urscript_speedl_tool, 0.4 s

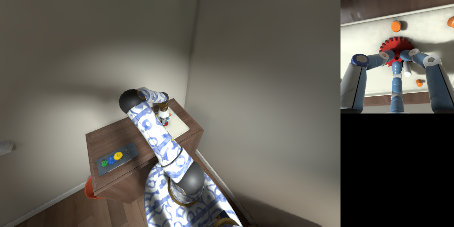R -48 729 556, 0 100 0, 7 0 100, 11, tips 0 -14 145, 12 8 145, -11 6 145. Base. Camera 755, 0 75 66, 100 0 0

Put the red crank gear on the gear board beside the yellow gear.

speedl(in_tool([0.036, -0.044, -0.063, 0.00, 0.00, -0.03]), a=5)
rq_move(255)
set_thumb([0.000, -0.003, 0.002])
set_index([0.000, 0.000, 0.000])
set_middle([0.000, 0.000, 0.000])
set_base([0.000, 0.000, 0.000])
